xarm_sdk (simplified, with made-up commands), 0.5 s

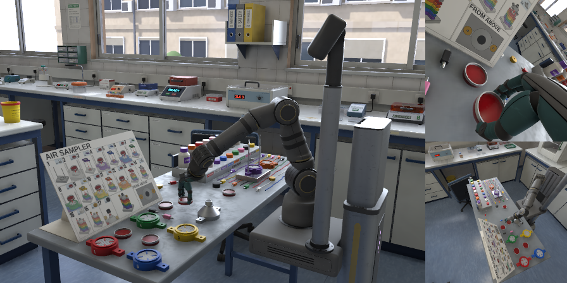R 432 191 47, 0 0 -100, 88 -48 0, 50, tips 14 13 104, 18 78 107, 3 74 105. Base. Camera -358 1344 606, 49 -84 -24, -86 -51 1
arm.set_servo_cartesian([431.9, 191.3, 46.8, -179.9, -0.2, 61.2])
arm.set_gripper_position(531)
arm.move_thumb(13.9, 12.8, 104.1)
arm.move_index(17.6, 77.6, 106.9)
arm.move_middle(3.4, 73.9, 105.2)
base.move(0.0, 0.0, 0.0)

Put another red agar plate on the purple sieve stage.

arm.set_servo_cartesian([426.0, 121.9, 173.1, -180.0, -0.3, 66.9])
arm.set_gripper_position(373)
arm.move_thumb(13.3, 20.0, 103.2)
arm.move_index(17.7, 77.7, 106.6)
arm.move_middle(3.9, 65.1, 104.2)
base.move(0.0, -0.1, 0.0)
